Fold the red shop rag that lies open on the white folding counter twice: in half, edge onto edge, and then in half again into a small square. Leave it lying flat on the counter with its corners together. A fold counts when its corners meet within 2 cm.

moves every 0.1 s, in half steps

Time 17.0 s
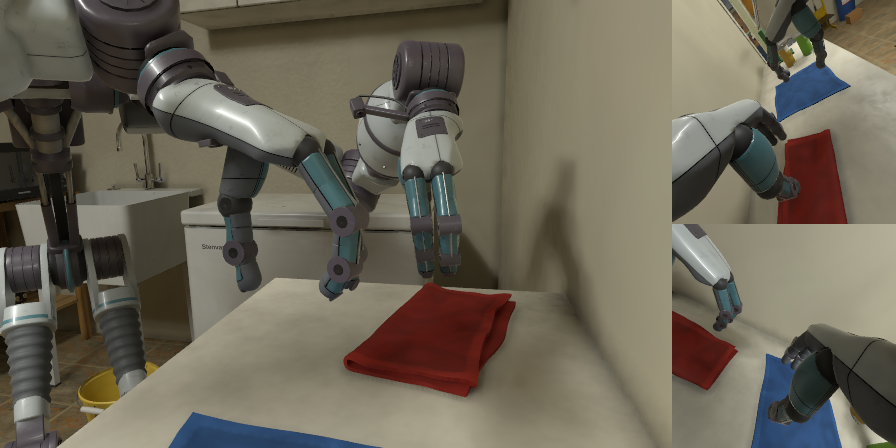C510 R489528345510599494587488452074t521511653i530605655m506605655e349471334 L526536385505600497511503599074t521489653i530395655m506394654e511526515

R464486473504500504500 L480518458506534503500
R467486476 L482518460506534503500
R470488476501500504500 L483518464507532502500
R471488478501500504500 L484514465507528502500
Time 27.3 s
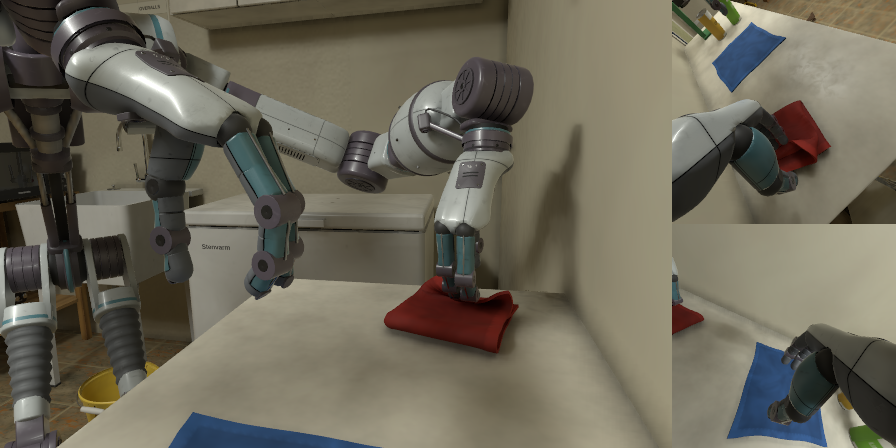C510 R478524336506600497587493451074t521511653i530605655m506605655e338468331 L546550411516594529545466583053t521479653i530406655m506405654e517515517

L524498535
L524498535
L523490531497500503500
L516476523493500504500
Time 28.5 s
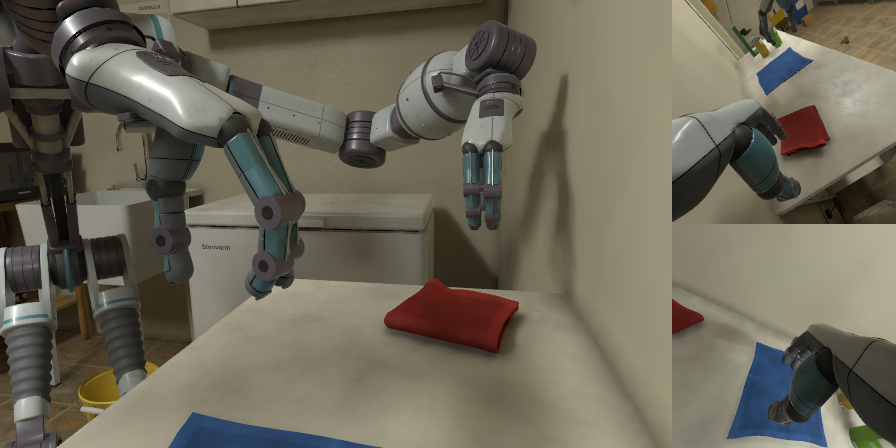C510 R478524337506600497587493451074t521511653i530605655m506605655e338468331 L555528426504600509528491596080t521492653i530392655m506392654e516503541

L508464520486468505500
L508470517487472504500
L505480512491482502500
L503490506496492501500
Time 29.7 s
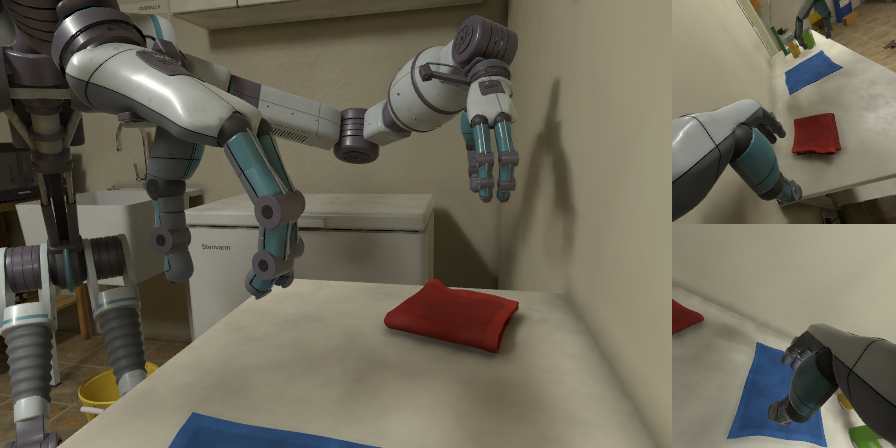C510 R478524337506600496587493451074t521511653i530605655m506605655e338468331 L556521430500600500507500600086t521496653i530389655m506389654e512501550

done
